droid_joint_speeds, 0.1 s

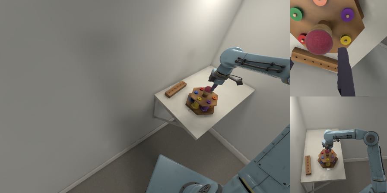R joints 30 43 62 91 164 -83 140, 590 64 196, 1 0 -100, -98 -22 -1, 72. Torso joints 522. Base. Camera 10 218 656, 59 28 -76, 43 -90 0

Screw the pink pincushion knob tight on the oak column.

[0.46, -0.12, 0.59, 0.38, 0.00, -0.13, -0.63, 0.00, -0.003, 0.000, 0.000, 0.00]
